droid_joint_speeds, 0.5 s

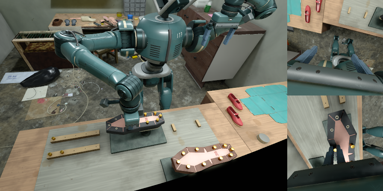R joints 114 48 -112 94 -75 85 -47, 491 -255 1051, 1 0 -100, -100 1 -1, 10. L joints 152 51 -99 120 -36 104 -107, 245 187 1260, 0 0 -100, 0 -100 0, 110. Torso joints 421. Base. Camera 775 -298 1541, -65 20 -73, 22 97 7

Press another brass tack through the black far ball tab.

[0.00, 0.00, 0.00, 0.00, 0.00, 0.00, 0.00, 0.80, 0.00, 0.00, 0.00, 0.00, 0.00, 0.00, 0.00, 0.00, 0.001, 0.000, 0.000, 0.000]
